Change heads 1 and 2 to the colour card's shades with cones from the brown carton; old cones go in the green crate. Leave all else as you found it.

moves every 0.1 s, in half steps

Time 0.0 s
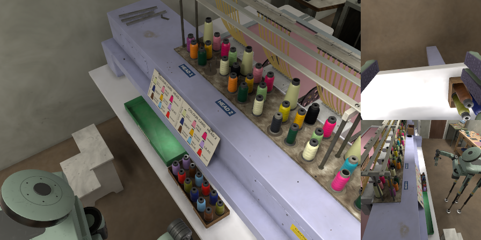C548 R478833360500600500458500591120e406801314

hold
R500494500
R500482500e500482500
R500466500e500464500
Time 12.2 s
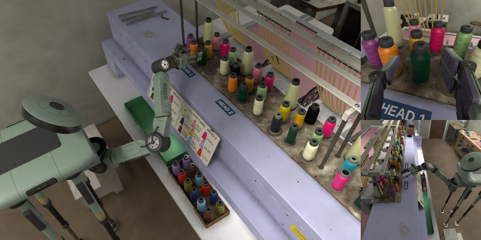C548 R500743586566526571573500432066e452781470

R541526540500500500493
R540524543
R537520541
R529514533
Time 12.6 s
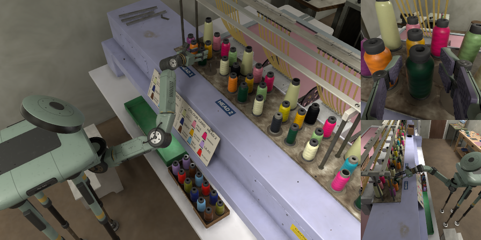C548 R508748595566526571573500432059e453784478

R523510524
R513504512
hold
hold
R500500500500500500461
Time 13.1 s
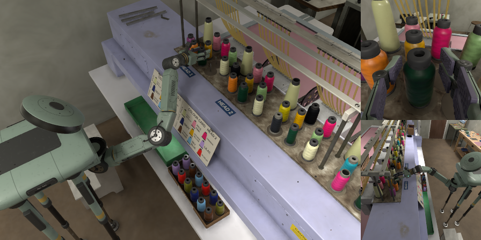C548 R511749598566526571573500432059e453784482

hold
hold
hold
hold
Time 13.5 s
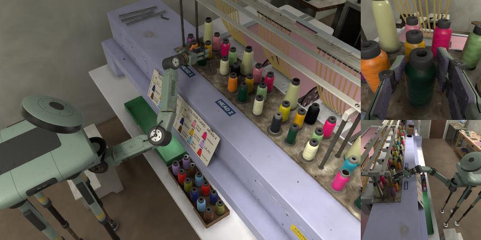C548 R511749598566526571573500432047e453784482

hold
hold
hold
R500498500
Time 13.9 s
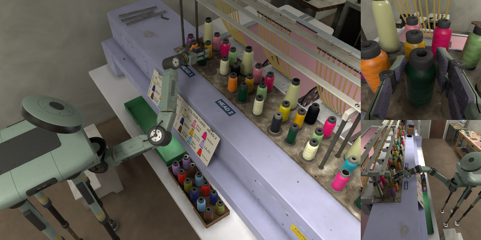C548 R511749598566526571573500432046e453784482

R500482500
R500460500
R496438501e486474530
R495424497e484476540
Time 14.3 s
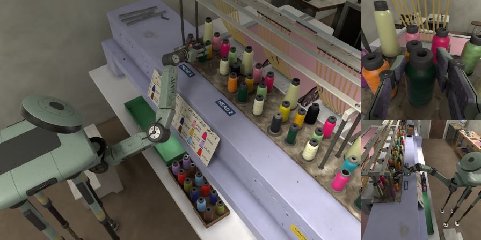C548 R511741598566526571573500432046e451781485

R482430483e487482525
R468442464e495492503
R449466443e507504466
R439488433
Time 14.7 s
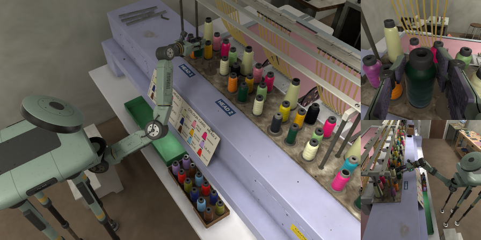C548 R503729590566526571573500432046e450779486

R449500441
R465502460
R482502483
R493502495
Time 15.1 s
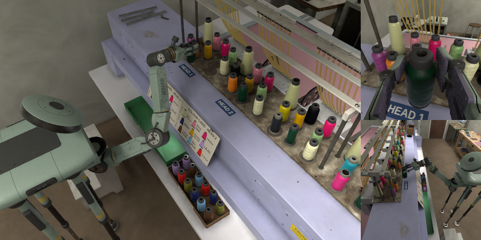C548 R495729581566526571573500432046e451780477

hold
hold
R484502499500498500500
R461506500500496500500
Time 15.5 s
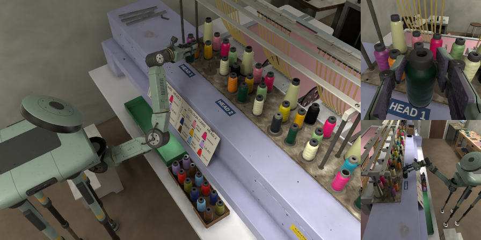C548 R493730581565526571574500433046e452780476

R432510498500492500500
R408514499500488500500
R394518500500486500500
R388522502500484500500
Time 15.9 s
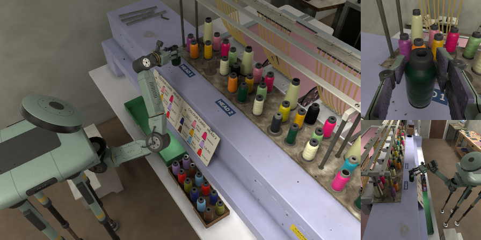C548 R472733581559525577579500439046e452781472

R390530503498484500500e505514497
R391540505498482502500
R393552509498482502500
R398560512498482500500
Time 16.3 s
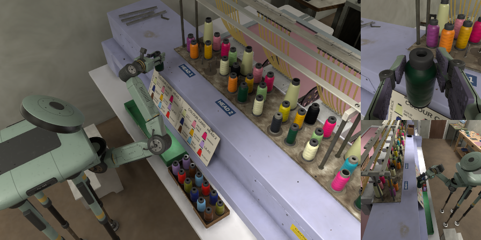C548 R449742582549525583586500449046e453784471

R407572514498482500500
R416582518498480502500
R427590520500480502500
R433596523500482500500
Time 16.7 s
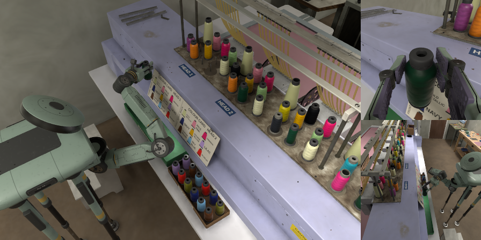C548 R431760586537525589592500461046e456792472

R440600523498484500500e517558515
R443602522498484500500
R450604523500484500500
R452606523500482500500
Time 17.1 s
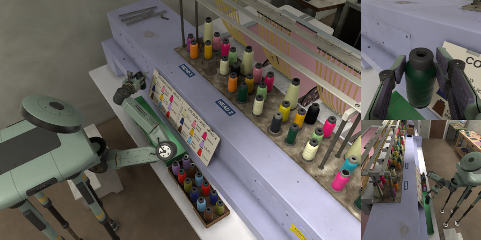C548 R420783591527525593596500473046e460805475

R458604521498482500500
R462608523498482500500
R466610524500482500500
R470608523500484500500
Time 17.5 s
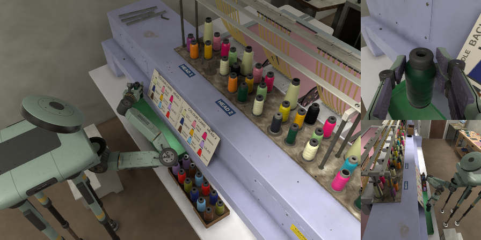C548 R411806596514525596599500486046e461823477

R474610520498484500500e493584487
R478612521498482500500e488584480
R484608520500484500500e483580477
R488600519500486500500e482570475
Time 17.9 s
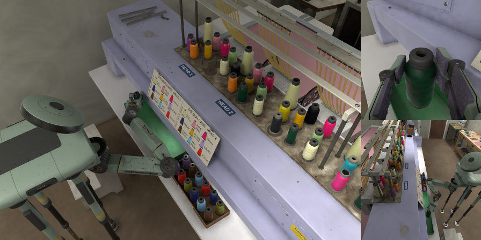C548 R407830601502525597600499498046e458842474

R491576514498488500500
R496550509498492500500
R498524502
R500508500
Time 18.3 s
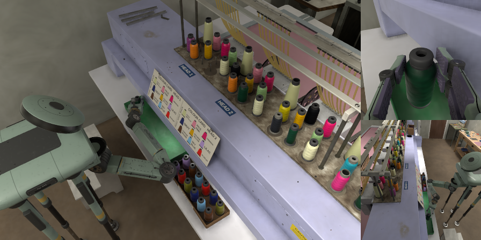C548 R406840602498526597600500503046e455850471

hold
hold
R500516500
R500536500
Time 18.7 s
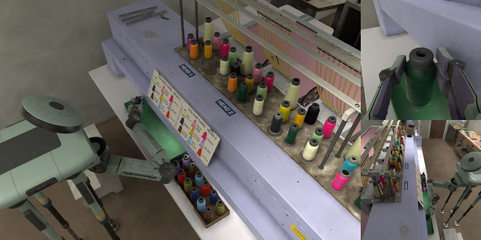C548 R406842602498526596600500502046e455851471

R500556500e482540483
R500566502e479548478
R505572503e463570479
R511564506e455578481
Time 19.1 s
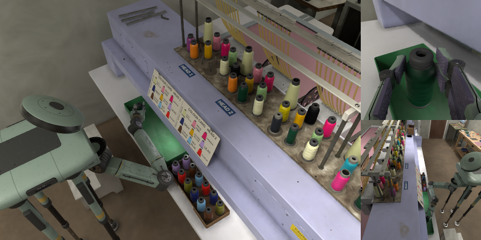C548 R407856603498526597600500502046e449863467

R526540515e467552491
R540518524e494510501
R547508529
R545508527
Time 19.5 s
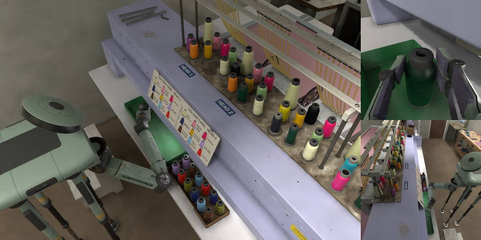C548 R415861608498526596600500503046e446868466

R531512520
R519516510500500500510
R509512504
hold
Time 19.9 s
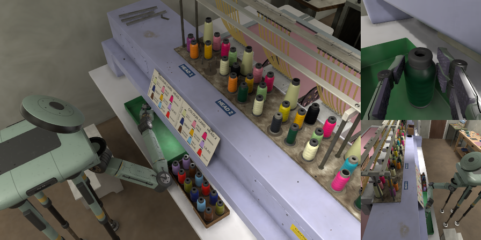C548 R419863611497526596600500503053e447867467

hold
hold
hold
R500494482
R499488459
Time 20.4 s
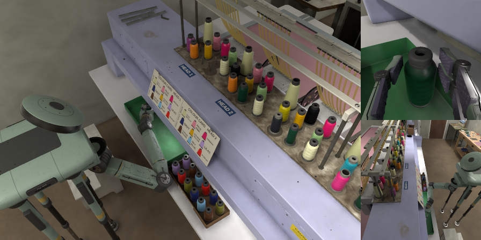C548 R419863609497526596600500503056e447867465

R492476436e500484441
R482466424e499476431
R473454424500498500500e500468434
R469442433500492500500
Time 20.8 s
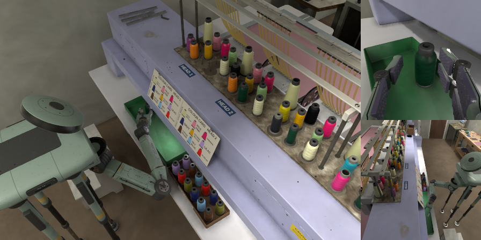C548 R415856593497526597600500503056e446862451

R483420457500482500500
R500398480498474500500e548348475
R508380490498478500500e540348485
R509374492500488500500e522366489
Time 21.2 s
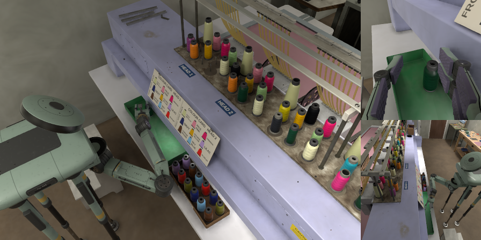C548 R414835587484527595599500517056e454836445

R512374491502498500500e510384488
R519378492502508500510
R527380492502514502500e495420497
R534380495502516502500
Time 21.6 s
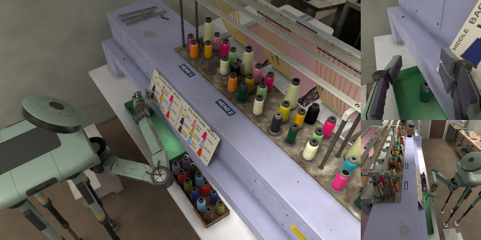C548 R418808585487526596599500513063e454813443

R538382496502518500500
R542384497502520500500
R545386499500520500500
R549382498500520500500
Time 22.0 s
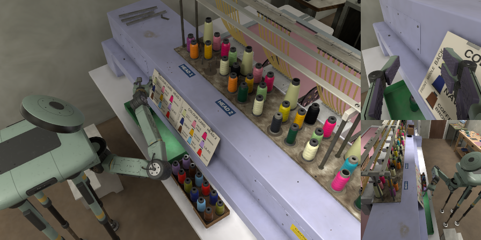C548 R427782584501527596600500499066e452797444

R553390501502522500500
R564394505502524500500
R575404508502524500500
R585414514502524500500e499468541
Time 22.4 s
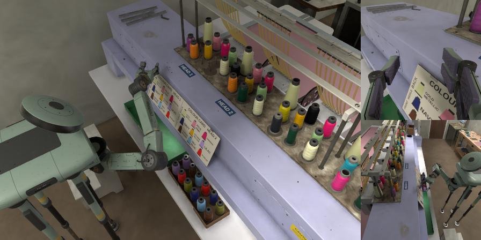C548 R441759585517526595598500482066e448783448

R596428518502524500500e515494560
R607442524500526500500e516498564
R614458527500526498500e517504568
R617468530502526498500e511500563
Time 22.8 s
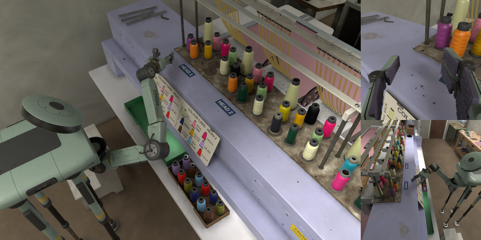C548 R463745590534527590594500465066e451782462

R615482531502524500500e503492551
R608486528502522500500e506504558
R585492523502518498500e509514553
R559498518500514498500
